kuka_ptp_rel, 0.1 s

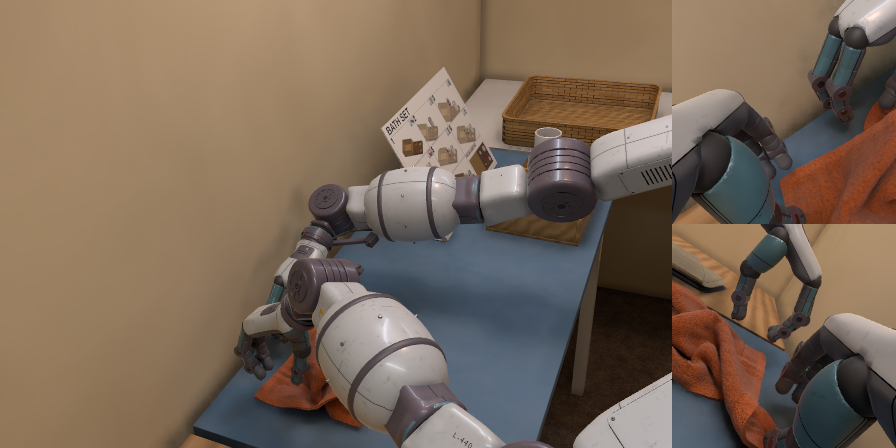R joints 79 3 -25 23 87 -71 -91, 920 11 835, 7 42 -90, 16 89 43, 40, tips 22 28 154, 30 88 155, 6 88 154. L joints 72 32 -56 83 34 -65 39, 868 150 867, 2 0 -100, -100 9 -2, 42, tips 21 -27 154, 30 -89 155, 6 -89 155. Torso joints 500. Camera 342 943 1693, 38 -77 -50, -91 -40 -8

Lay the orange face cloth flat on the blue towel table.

R: PTP_REL {A1 0.07, A2 -0.04, A3 0.02, A4 -0.19, A5 0.02, A6 -0.01, A7 -0.11}
R: GRIP(43.4)
L: PTP_REL {A1 -0.37, A2 -0.27, A3 -0.03, A4 -0.68, A5 -0.32, A6 0.68, A7 -0.11}
L: GRIP(41.8)
